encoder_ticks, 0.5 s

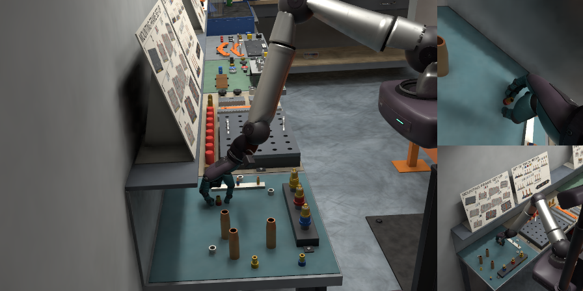R joints 27 73 25 94 25 -23 -50, 603 -51 16, 0 0 -100, 100 -7 0, 28, tips 15 25 124, 24 68 126, 6 68 125, -10 40 66, -21 39 60. Torso joints 878. Base. Camera 650 1075 753, -5 -89 -45, -100 8 -6
2360,2874,2327,3118,2336,1784,1482,28,15,25,124,24,68,126,6,68,125,-10,40,66,-21,39,60,878,0,0,2048

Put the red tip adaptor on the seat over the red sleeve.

2359,2874,2327,3119,2337,1784,1482,11,15,34,124,24,57,126,6,59,125,-10,40,65,-21,39,60,878,0,0,2048
